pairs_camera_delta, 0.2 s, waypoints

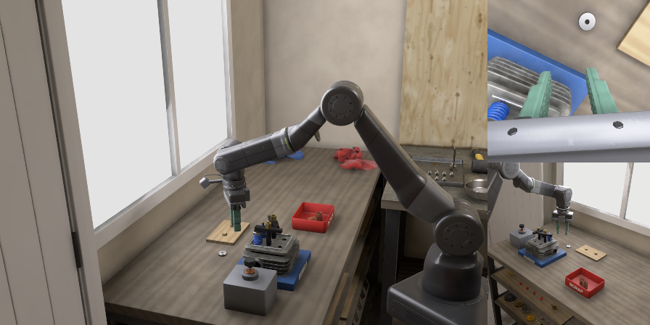R -24 188 1562, 4 95 32, -21 -30 93, 37. Base. Camera 785, -4 -95 -31

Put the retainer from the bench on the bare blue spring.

position x=-25 y=+34 z=+25 rotation rx=+0.1 ry=-0.1 rz=+0.3 | base forward=+0 left=+0 turn_left=+0.0
